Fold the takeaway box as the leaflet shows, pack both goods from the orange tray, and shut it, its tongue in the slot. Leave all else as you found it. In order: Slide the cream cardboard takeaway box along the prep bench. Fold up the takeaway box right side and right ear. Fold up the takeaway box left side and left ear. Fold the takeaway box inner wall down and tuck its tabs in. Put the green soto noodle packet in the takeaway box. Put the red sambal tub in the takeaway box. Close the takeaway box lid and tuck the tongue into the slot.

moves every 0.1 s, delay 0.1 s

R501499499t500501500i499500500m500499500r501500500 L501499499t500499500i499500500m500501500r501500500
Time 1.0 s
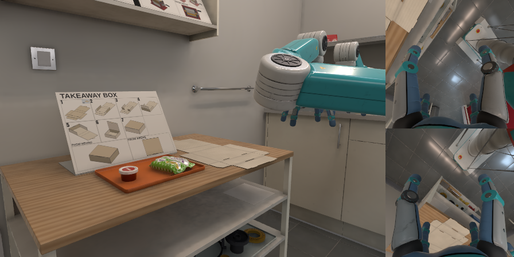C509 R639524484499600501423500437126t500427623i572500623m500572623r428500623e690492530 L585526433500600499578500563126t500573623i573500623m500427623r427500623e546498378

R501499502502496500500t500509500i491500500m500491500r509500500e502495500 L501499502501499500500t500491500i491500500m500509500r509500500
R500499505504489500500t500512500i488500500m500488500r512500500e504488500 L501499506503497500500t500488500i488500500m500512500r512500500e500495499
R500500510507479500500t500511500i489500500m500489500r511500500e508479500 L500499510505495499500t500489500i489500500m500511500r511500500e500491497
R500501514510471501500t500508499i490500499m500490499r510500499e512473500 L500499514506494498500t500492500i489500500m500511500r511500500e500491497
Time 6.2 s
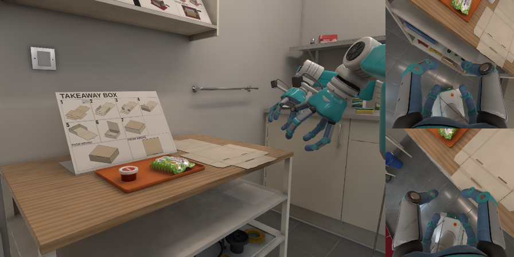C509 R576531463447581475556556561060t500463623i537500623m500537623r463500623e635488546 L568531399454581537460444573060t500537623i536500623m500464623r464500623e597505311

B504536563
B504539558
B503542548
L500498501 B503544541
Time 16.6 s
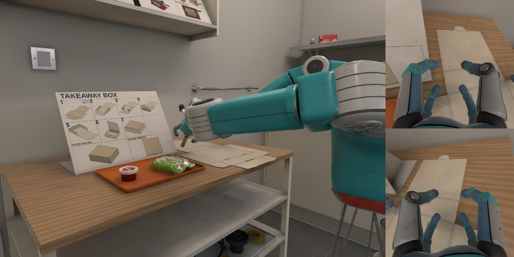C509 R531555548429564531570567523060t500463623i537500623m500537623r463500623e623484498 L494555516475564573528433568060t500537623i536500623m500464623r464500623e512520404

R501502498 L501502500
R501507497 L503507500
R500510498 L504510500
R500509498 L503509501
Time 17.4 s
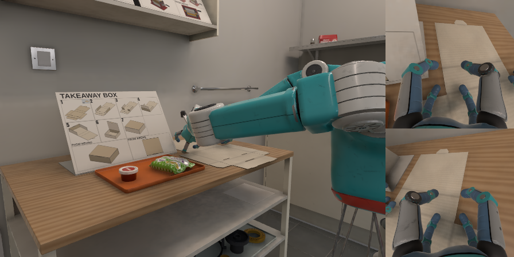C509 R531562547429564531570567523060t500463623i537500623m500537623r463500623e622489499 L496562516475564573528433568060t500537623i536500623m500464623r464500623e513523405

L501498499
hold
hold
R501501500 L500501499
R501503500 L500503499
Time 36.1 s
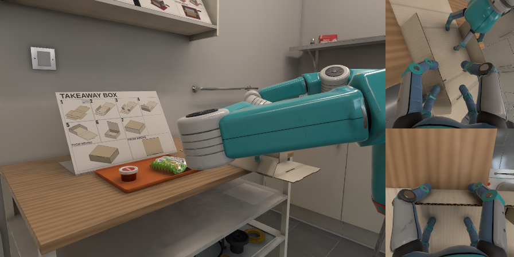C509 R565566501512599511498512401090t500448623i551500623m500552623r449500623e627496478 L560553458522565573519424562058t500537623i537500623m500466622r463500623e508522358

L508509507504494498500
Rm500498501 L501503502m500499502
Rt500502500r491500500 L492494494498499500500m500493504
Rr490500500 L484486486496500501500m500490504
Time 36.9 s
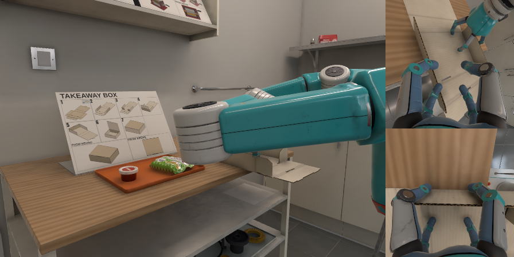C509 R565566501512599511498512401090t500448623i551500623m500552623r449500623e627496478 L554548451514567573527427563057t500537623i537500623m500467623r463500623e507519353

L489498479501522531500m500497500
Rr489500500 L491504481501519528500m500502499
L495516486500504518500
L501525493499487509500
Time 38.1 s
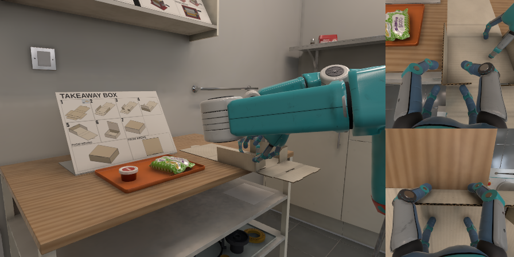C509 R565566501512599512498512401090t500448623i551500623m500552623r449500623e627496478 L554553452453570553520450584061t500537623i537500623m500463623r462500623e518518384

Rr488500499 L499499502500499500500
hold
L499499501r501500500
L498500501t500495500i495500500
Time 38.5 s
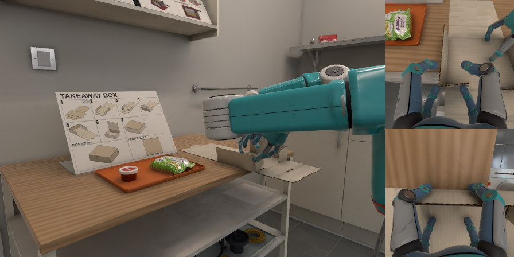C509 R565566501512599512498512401090t500448623i551500623m500552623r449500623e627496478 L554553452452571552518450585061t500537623i537500623m500462623r462500624e519516385

L496501503t500488500i488500500e499496499
Rr487500499 L494503505t500488500e498493499
L493504506t500488500i488500500e498492499
L492505506t500499499i498500499m500504499r505500499e498494499
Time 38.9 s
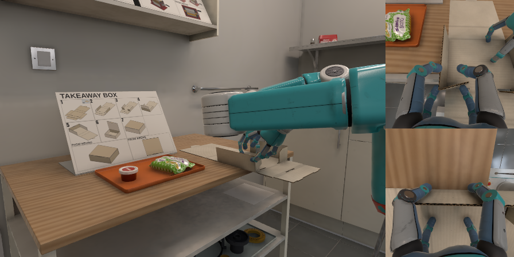C509 R565566501512599512498512401090t500448623i551500623m500552623r449500623e627496478 L553554454452571552518450585050t500525623i527500623m500462623r462500624e518515385

L493503506500499500500t500498498i495500497m500510498r510500497e498496499
L494503504t500498498i494500497m500512498r513500497
Lt500494498i493500498m500511498r511500498
Lt500495499i494500499m500510498r509500499
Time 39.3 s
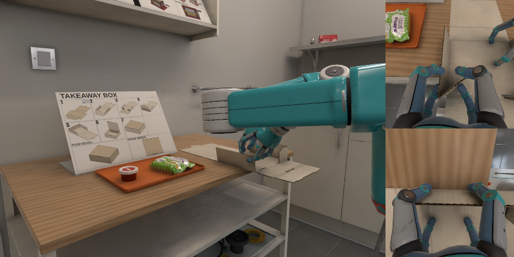C509 R565566501512599512498512401090t500448623i551500623m500552623r449500623e627496478 L551556455452571552518450585040t500522621i520500621m500469622r471500621e518513385

Rt500501500 Lt500495499i495500499m500510498r508500499
Rm500499502 Lt500495499i494500498m500511497r508500498
Lt500495498i493500497m500512496r509500497
Rr486500499 Lt500495498i492500497m500512496r510500496
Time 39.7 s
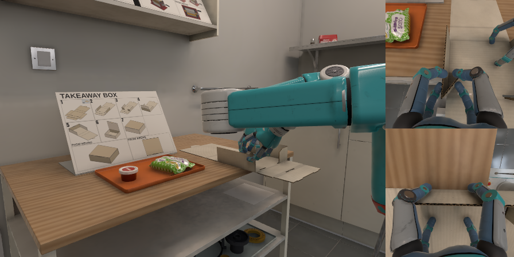C509 R565566501512599512498512401090t500448623i551500623m500552623r448500623e627496478 L550556455452571552518450585027t500515620i514500619m500475621r478500621e518513385

Rm500499501 Lt500495499i493500498m500512496r509500497
R501512499r489500499 Lt500495499i493500498m500512496r509500497
Rr490500499 Lt500495499i493500497m500512496r508500497
Lt500495498i492500496m500512495r508500497
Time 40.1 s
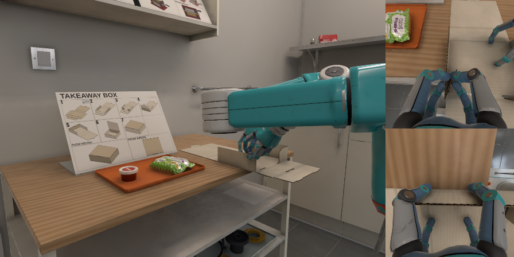C509 R565566501512599511498512401090t500449623i551500623m500552623r446500623e627496478 L550555455451570552518450585014t500509618i508500617m500482620r486500618e518513385

Rr491500499 Li492500496m500512495r507500497
Lt500511505i514500507m500497504r492500506
Li517500508m500495505r488500508
Rr492500499 Li519500508m500495505r487500508
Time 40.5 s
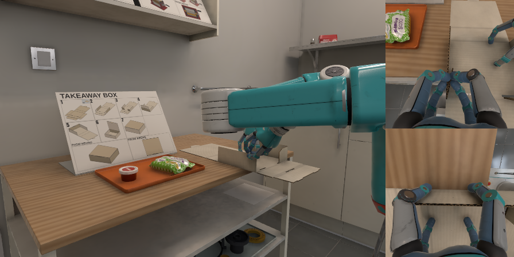C509 R565566501512599511498512401090t500449623i551500623m500552623r446500623e627496478 L551555455451570552518450585016t500512621i510500620m500483621r487500620e518513385

Li506500502m500497503r491500504
Rr493500499 Li499500499
Lr499500501
Rr494500500 Lm500502500r501500500
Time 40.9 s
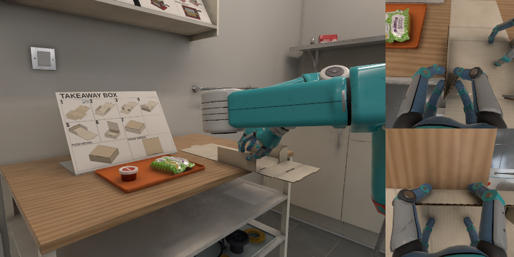C509 R565566501512599511498512401090t500449623i551500623m500552623r446500623e627496478 L550556455452571552518450585027t500519623i521500624m500478625r476500625e518513385

L501499503t500507500i506500500m500494499r495500499
Rr495500500 L506497508t500515500i515500500m500484498r485500498
Rm500500501 L509493511t500522500i522500500m500473497r474500496
R501511499502500498500t500500499r496500501 L509490510t500521500i522500500m500470496r476500497
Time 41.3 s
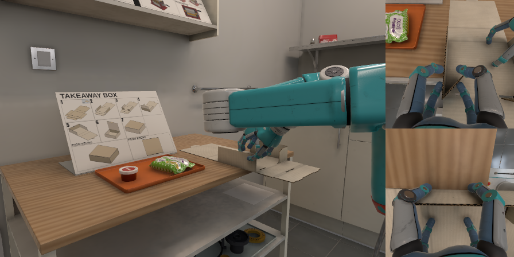C509 R565566501512599511498512401090t500449623i551500623m500552623r446500622e627496478 L552555457451571552518450585046t500529623i528500623m500469624r468500625e519513386

Rt500500499 L506484506m500475495r488500499e503486507
Rt500500501 L504475501m500484496r498500500e502474505
Rt500500501r497500501 L504475493500507500500e492474492
L507484483500522500500t500501500m500501500
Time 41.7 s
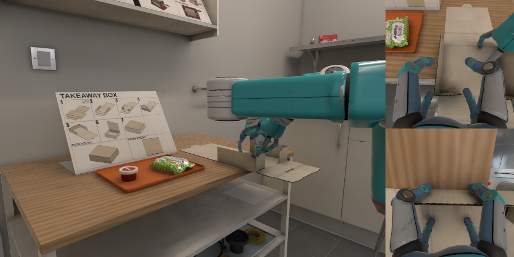C509 R565566501512599511498512401091t500448623i551500623m500552623r446500623e627496478 L555547459452570552519450584092t500546623i546500623m500441620r452500623e521507390

Rr498500501 L509493475500534499500m500510503
Rt500501500 L510497471500538499500m500513503
L512499470500539500500
Rr499500501 L512500470499539500500m500506501
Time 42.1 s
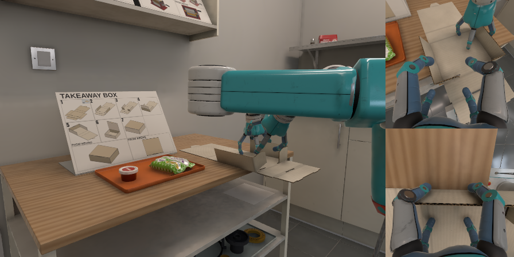C509 R565566501511599512498512401091t500448623i551500623m500552623r446500623e627496478 L560544448483570569557450565084t500546623i546500623m500449622r453500623e511502373

L512500470499539500500m500503501
Rt500501500r500500501 L512502472500539500500
L514507471501539499500
L518516468503537498500
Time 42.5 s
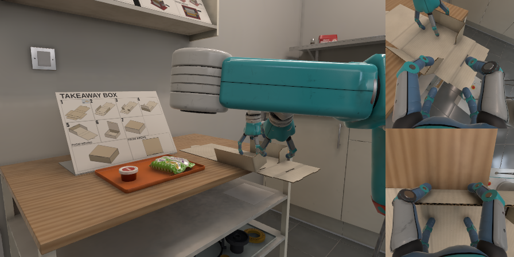C509 R565566501511599512498512401091t500448623i551500623m500552623r446500623e627496478 L567545434523571567584450523080t500547623i546500623m500453623r453500623e505499349

Rr501500501 L519525468504532497500
Rt500502500 L517535474504526496500e500510489
L513541484503518497500
Rr502500501 L507543494
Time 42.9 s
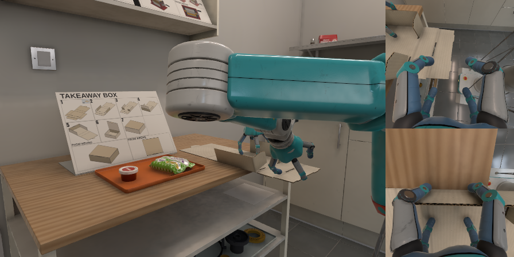C509 R565566501511599512498512401090t500448623i551500623m500552623r446500623e627496478 L575555422551566555583447486080t500547623i546500623m500453623r453500623e505500338

L506537503500502500500
Rr503500501 L512523512
L517508518
L520500521
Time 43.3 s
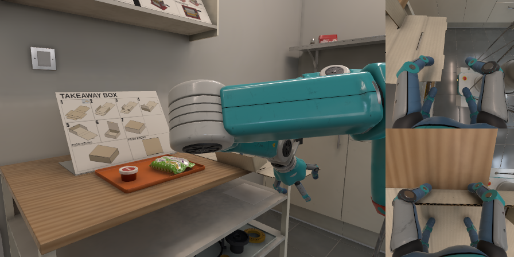C509 R565566501511599511498512401090t500449623i551500623m500552623r446500623e628496478 L581570424556564552581446479080t500547623i546500623m500453623r453500623e505512343

Rm500500502r504500501 L517492517
L510479510
L503469505
Rt500501499r505500501 L499464505e498472504
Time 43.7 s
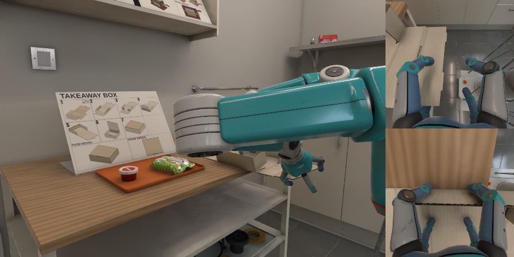C509 R565566501511599511498512401090t500449623i551500623m500552623r447500623e627496478 L587567429556564552582446479080t500547623i546500623m500453623r453500623e506517352

L497464507e499469504
L494465510499501501500m500502500e499468504
Rr506500501 L490468513497500503500m500503500e501470507
L487471517496500505500e502472509
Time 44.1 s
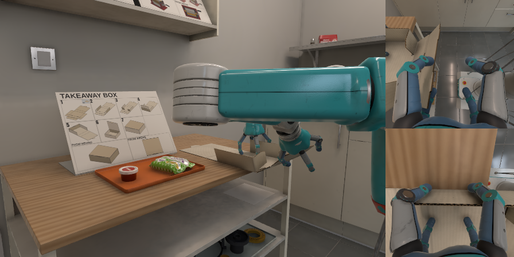C509 R565566501512599511498511401090t500449622i551500623m500552623r446500623e627496478 L585551432555566551582447480081t500547623i546500623m500452623r453500623e506504354

Rt500500501m500501501 L485474519496500505500
Rr507500501 L482479520497501503500m500502500
L479490520496501504500
L479504519491500510500
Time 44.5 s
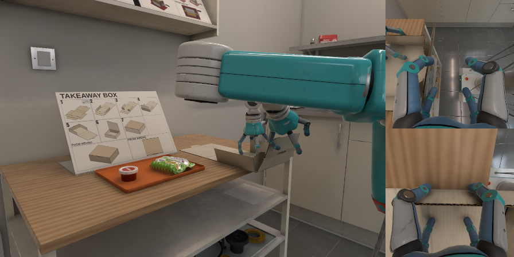C509 R565566501512599511498511401090t500448623i551500623m500552623r446500623e627496478 L579542439551571548585450483079t500547623i546500623m500454623r453500623e507495357

Rr508500501 L479512512488500513500m500499500
Rm500501500 L477512499490501512500m500498500
L475509489494502509500m500497500
Rr509500501 L476507484497504507500
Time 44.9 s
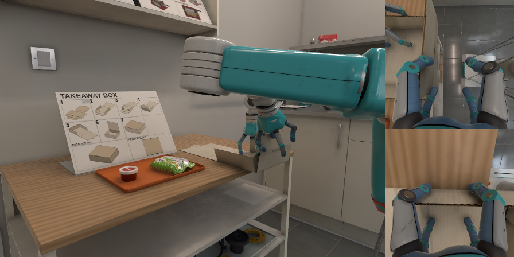C509 R565566501511599511498511401090t500448623i551500623m500552623r447500623e627496478 L570546443539584537592462488077t500547623i546500623m500456623r453500623e509492364

L477507487501510507500
L478507495508520508500
Rm500501501 L482509503514523504500
Rr509500501 L490513506517515495500i501500500e495521482
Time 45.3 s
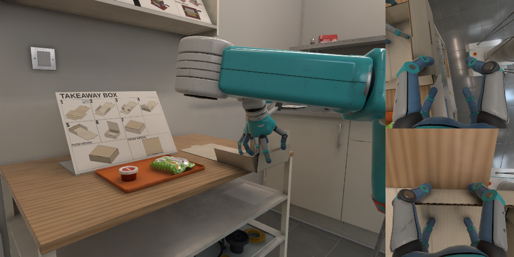C509 R565566501511599512498512401091t500448623i551500623m500552623r447500623e627496478 L559550438536587534591476466080t500547623i546500623m500454623r453500623e507493357

Rt500501500 L499514507516507491500e496523484
Rm500501502 L505509510510502493500
L508507515502499494500
Rt500502500r509500501 L504507519495494492500m500495502
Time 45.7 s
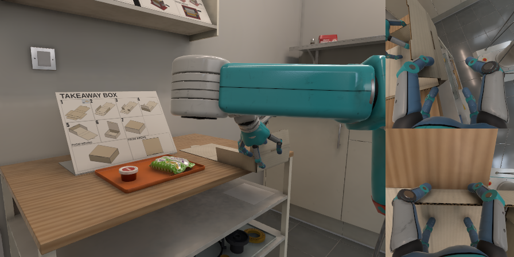C509 R565566501511599512498512401091t500448623i551500623m500552623r448500623e627496478 L559553442547575546585476453077t500547623i547500623m500456622r453500623e505501351

Rr509500501 L498503520491488492500m500497501
L496506519487483492500
L499508519482482498500
L504503515476486510500i506500501
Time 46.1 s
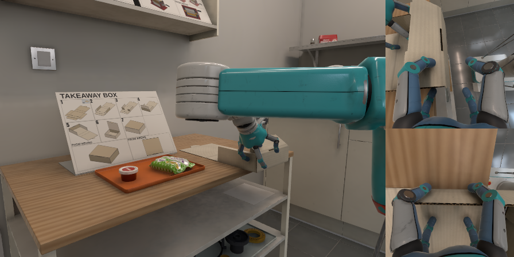C509 R565566501511599511497512401090t500448623i551500623m500551623r450500623e627496478 L559556449546577544589461475082t500547623i543500622m500451623r453500623e506503358

Rr506500500 L507495510473492521500m500502500
Rm500502501 L507491507472496527500i503500501
L508490507474499526500m500503500e541465559
Rt500502500r504500501 L511491509479500522500m500503500
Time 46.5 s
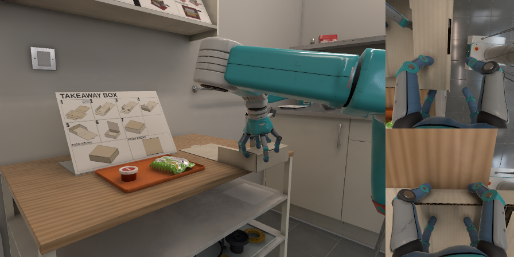C509 R565566501512599511497511401090t500448623i551500623m500551623r451500623e627496478 L560555452519596519598481495082t500547623i547500623m500451623r453500623e515490379

Rm500502501r503500501 L515494512485500515500m500504500
Rr502500501 L518498516492500508500
Rt500502500 L517500515
Rr501500501 L509501507m500501500
